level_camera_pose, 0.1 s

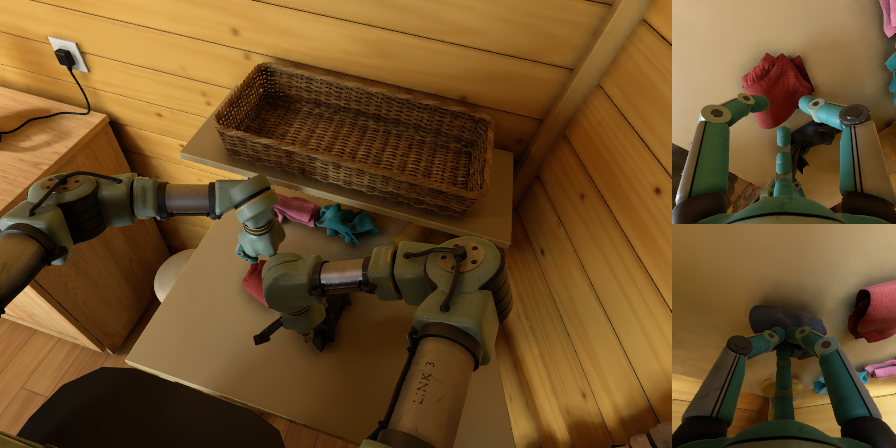R 0 788 346, 15 98 14, -19 -11 97, 3, tips 0 -7 147, 7 6 148, -10 6 147. L -101 763 490, 3 99 12, 42 -12 90, 40, tips 0 28 146, 24 -14 146, -24 -14 146. Base. Camera 874, 6 79 61, 100 -7 0
R500697336515598514481489597003t500500500i500500500m500500500 L475691372503599512542488590040t500500500i500500500m500500500 B500500500

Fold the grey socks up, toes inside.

R503695341510599513471490595014t500518490i477485483m523487485 Li501500500
